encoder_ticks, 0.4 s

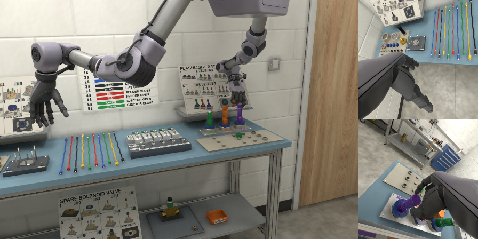R joints 20 34 43 44 -106 -164, 296 -544 1008, 1 1 -100, -74 67 0, 22, tips 15 21 124, 23 72 125, 5 43 74, -11 40 66, -27 38 59. L joints 17 27 85 26 -87 3, 492 451 1140, -37 -5 -93, -93 -7 37, 96, tips 15 12 123, 26 -105 124, 5 -106 125, -16 -106 122, -40 -102 103. Torso joints 780. Base. Camera -441 945 1402, 60 -75 -28, -79 -61 -3
2275,2431,2534,2552,847,177,22,15,21,124,23,72,125,5,43,74,-11,40,66,-27,38,59,2247,2353,3011,2349,1054,2077,96,15,12,123,26,-105,124,5,-106,125,-16,-106,122,-40,-102,103,780,0,0,2048

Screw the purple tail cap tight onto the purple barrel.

2279,2430,2529,2549,848,180,16,16,25,124,23,68,125,5,43,74,-11,40,66,-27,38,59,2247,2353,3011,2349,1054,2078,96,15,12,123,26,-105,124,5,-106,125,-16,-106,122,-40,-102,103,780,0,0,2048
